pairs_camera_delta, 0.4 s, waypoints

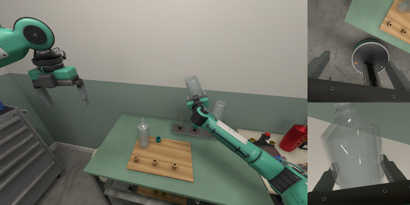R 263 -55 740, 19 -59 78, -88 25 40, 81. L -301 1 417, 0 84 54, 100 -3 5, 110. Base. Camera 705, 0 -84 -54

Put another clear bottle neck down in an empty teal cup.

R: position x=+63 y=+28 z=+54 rotation rx=+3.0 ry=-7.4 rz=+25.6 grip=-15 | L: position x=+0 y=+0 z=+0 | base forward=+0 left=+0 turn_left=+0.0
